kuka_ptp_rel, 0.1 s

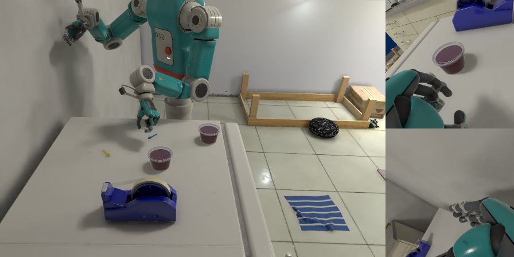R joints 21 46 -6 133 -118 48 -68, 355 -90 1129, 25 97 7, 91 -20 -37, 63, tips 10 -8 81, 14 69 82, 3 70 83, -8 70 80, -19 69 68. L joints 11 6 -13 112 -35 -101 103, 345 201 900, 47 1 -88, 6 -100 2, 11, tips 11 -16 73, 11 -45 73, 4 -29 49, -7 -27 44, -14 -26 39. Torso joints 409. Camera 790 805 1371, -63 -57 -53, -69 72 4

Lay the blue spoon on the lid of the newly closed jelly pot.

R: PTP_REL {A1 0.04, A2 -0.03, A3 -0.07, A4 -0.11, A5 0.01, A6 -0.03, A7 -0.08}
L: PTP_REL {A1 -4.16, A2 1.21, A3 -0.69, A4 4.82, A5 0.48, A6 0.20, A7 -0.44}
L: GRIP(10.5)
